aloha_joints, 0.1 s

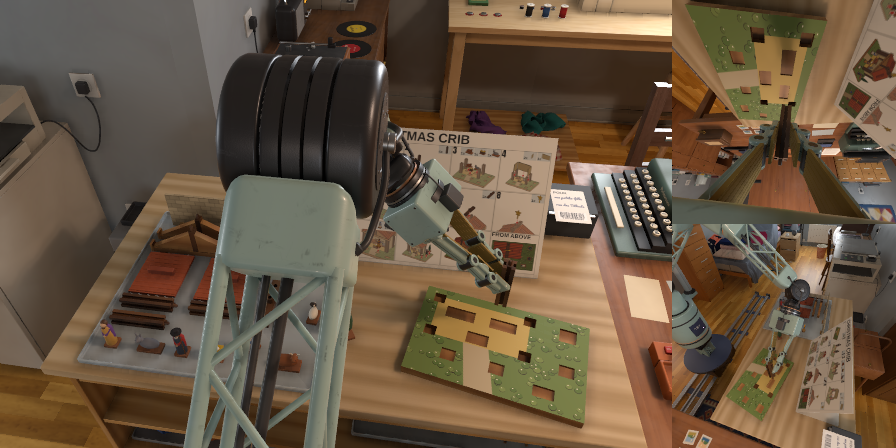R joints 1 47 84 -51 68 132, 889 -253 153, -10 -72 -69, 97 -21 9, 21. Torso joints 17. Base. Camera 184 -90 888, 73 13 -67, 16 -99 -2
[0.011, 0.819, 1.458, -0.892, 1.184, 2.306, 0.12, 0.017, 0.000, 0.000, 0.000]

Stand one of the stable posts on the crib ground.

[0.037, 0.869, 1.467, -1.008, 1.174, 2.379, 0.00, 0.017, 0.000, 0.000, 0.000]
